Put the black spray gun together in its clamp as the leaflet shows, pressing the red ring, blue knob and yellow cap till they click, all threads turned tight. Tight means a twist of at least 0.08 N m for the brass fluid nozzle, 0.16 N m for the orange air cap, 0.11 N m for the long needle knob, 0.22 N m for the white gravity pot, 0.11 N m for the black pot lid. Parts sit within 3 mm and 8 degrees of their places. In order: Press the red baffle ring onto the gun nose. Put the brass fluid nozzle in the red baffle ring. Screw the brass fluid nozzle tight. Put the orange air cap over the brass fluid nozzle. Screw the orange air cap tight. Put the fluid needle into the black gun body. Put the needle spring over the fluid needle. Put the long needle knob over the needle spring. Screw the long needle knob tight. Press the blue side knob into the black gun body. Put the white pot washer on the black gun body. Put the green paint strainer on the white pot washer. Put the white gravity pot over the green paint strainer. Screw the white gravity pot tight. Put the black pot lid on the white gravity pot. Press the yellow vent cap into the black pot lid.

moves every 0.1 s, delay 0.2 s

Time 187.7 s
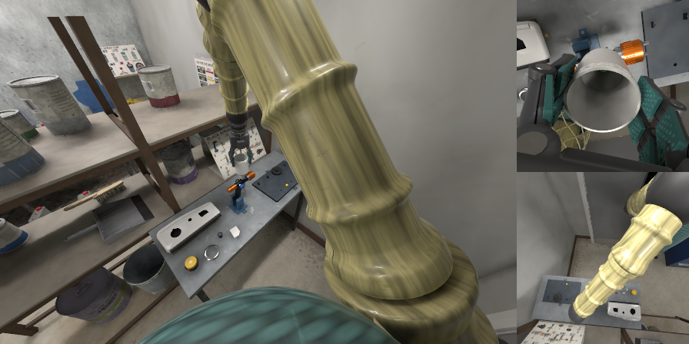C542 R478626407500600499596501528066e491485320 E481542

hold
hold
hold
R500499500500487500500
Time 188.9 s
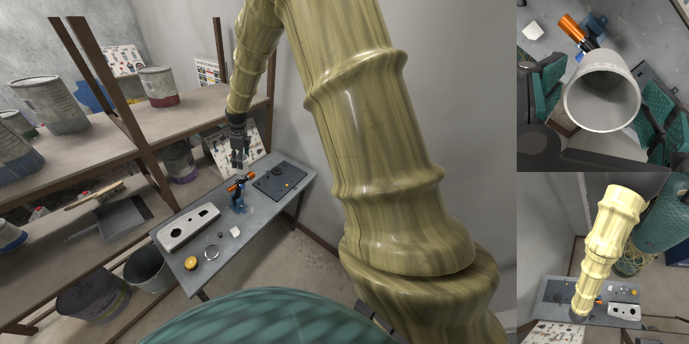C542 R478626407500600500505500600082e516482331 E481542

R500500500500447500500e540507518
R499499499500447500500
R500500500499447500500
R500500500499447500500e538513519
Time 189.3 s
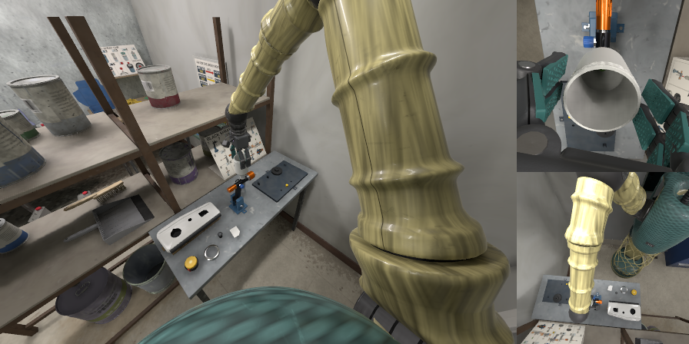C542 R478625407500600500431500573082e532484339 E481542

R499500500500447500500
R499500499500447501500
R500501499500446500500e535520517
R500500500500447500500
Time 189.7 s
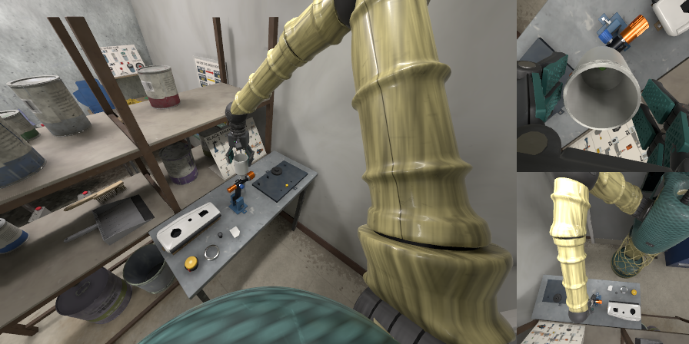C542 R478626407500600499400500501082e547491346 E481542

R500500500500447500500
R499500499500447500500e529522514
R499500499500446500500
R500500500500446500500
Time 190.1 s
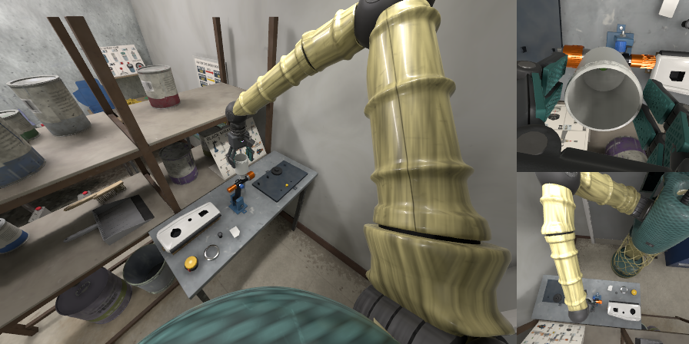C542 R478626407500600500430500429082e561500353 E481542

R500500500500447500500e522522511
R499500499500447500500
R500500499500446500500
R499500500500446500500e517521509
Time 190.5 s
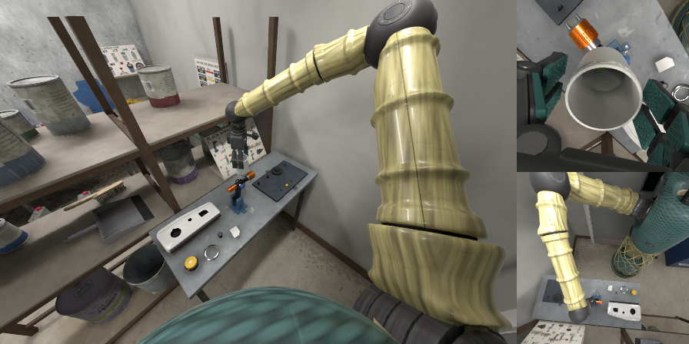C542 R478626407500600500503500400082e570509358 E481542

R499500500500447500500
R500500500500447500500e515520508
R500500499500447500500
R500501499500446500500e512519506
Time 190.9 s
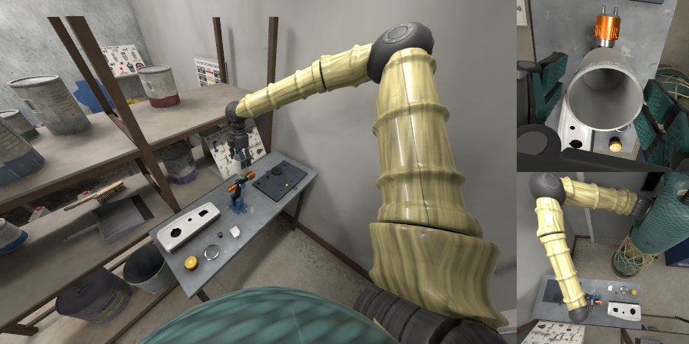C542 R478626407500600500574500433082e577517361 E481542

R499500500500446500500
R499500500500447500500e509517505
R499499500500447500500
R500500499500452500500e508514504
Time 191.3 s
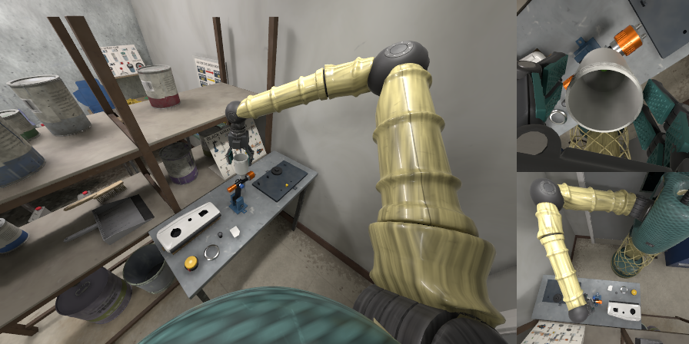C542 R478625407500600500600500507082e581525363 E481542

R500500499500461500500
R500500499500475500472
R499500500500489500500
hold
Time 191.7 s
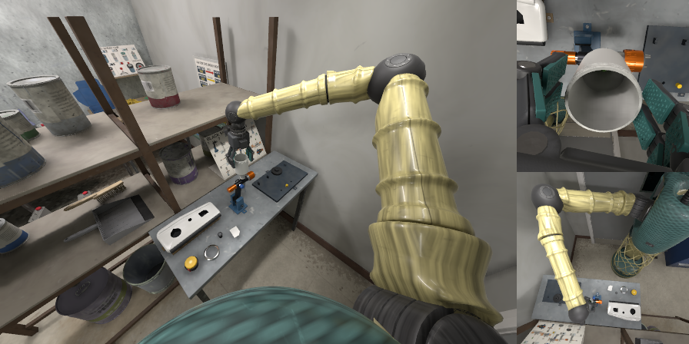C542 R478626407500600499580500561081e583529365 E481542

hold
hold
hold
R499500499500512500500
R499500499500533500500e497493498
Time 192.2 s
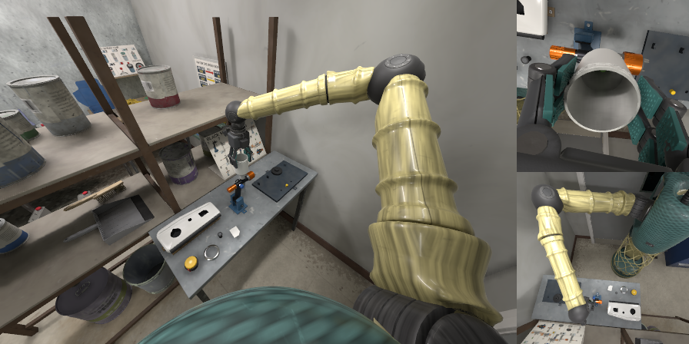C542 R478626407500600499578500562066e583529365 E481542

R499500499500547500500
R499500499500552500500e494487496
R498500499500553500500
R498500499500553500500e491484495
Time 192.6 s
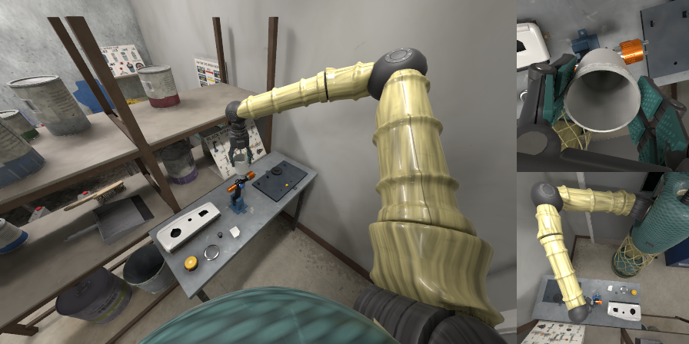C542 R478626407500600499600500507066e581525364 E481542

R498500499500554500500
R498500499500555500500e490483494
R498500499500555500500
R498500499500555500500e486481493
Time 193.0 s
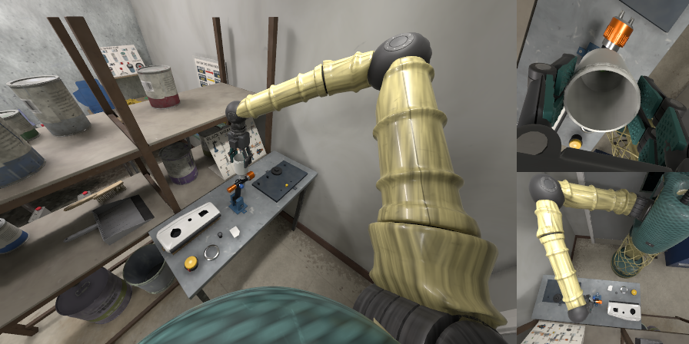C542 R478626407500600499574499433066e577518361 E481542

R498500499500556500500
R497500500500556500500e482480492
R497500500500556500500
R498500500500556500500e478479490
